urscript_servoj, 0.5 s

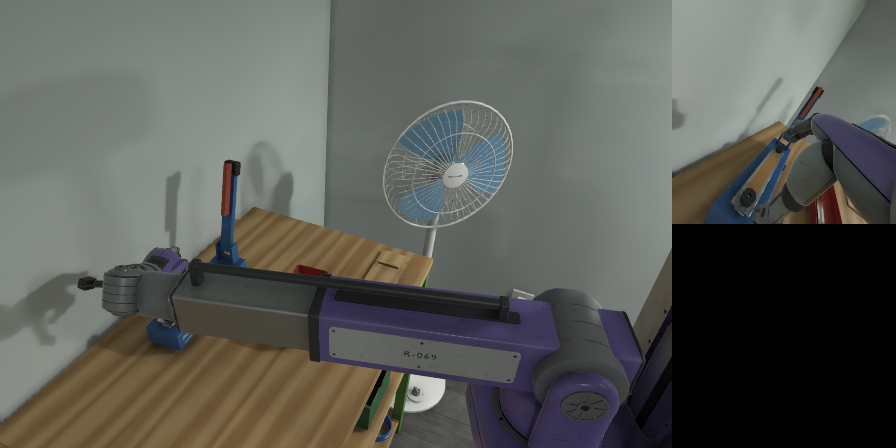R joints 8 89 191 -60 -80 99, 762 -270 179, 13 -39 -91, -12 -92 37, 93, tips 15 -10 122, 24 104 119, 6 105 123, -9 32 78, -18 32 70. Torso joints 646. Base. Camera 385 493 860, 3 -83 -56, -100 -6 4
servoj([0.1331, 1.5462, 0.191, -1.0400, -1.4041, 1.7195])
rq_move(0)
set_thumb([0.015, -0.010, 0.122])
set_index([0.024, 0.104, 0.119])
set_middle([0.006, 0.105, 0.123])
set_ring([-0.009, 0.032, 0.078])
set_little([-0.018, 0.032, 0.070])
set_torso([0.646])
set_base([0.000, 0.000, 0.0000])

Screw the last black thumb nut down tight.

servoj([0.1053, 1.5311, 0.122, -1.2344, -1.1570, 1.6491])
set_ring([-0.009, 0.031, 0.077])
set_little([-0.018, 0.032, 0.071])
